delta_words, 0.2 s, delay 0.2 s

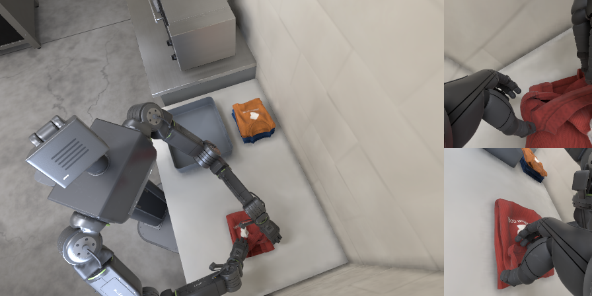R 4 1152 17, 0 100 0, 35 0 94, 53, tips 13 7 104, 18 72 106, 3 72 105, -11 72 102, -23 75 92. L 143 1153 75, 6 100 -6, -69 8 72, 53, tips 13 -7 105, 18 -72 105, 3 -72 106, -11 -73 102, -21 -68 93. Base. Camera 1208, -5 92 40, 100 5 0

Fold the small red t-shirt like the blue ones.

R up 16 away 4 ccw 3 open 1t500499500i500500500m500500500r501500500l500501500 L left 3 up 16 away 3 tipaway 1 cw 3 open 1t500500500i500500500m500500500r500500500l499497499 B500500500
